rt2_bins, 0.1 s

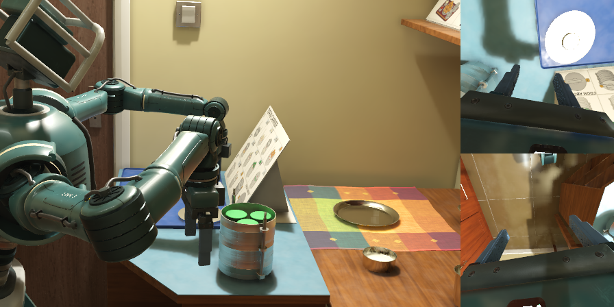R 332 -259 275, 1 1 -100, 0 100 1, 110. L 518 369 156, 0 0 -100, 49 87 0, 62. Base. Camera 91 -1306 797, 26 92 -31, 97 -26 5

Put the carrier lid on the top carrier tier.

0 128 128 128 128 128 128 0 127 143 119 129 128 133 112 128 128 128
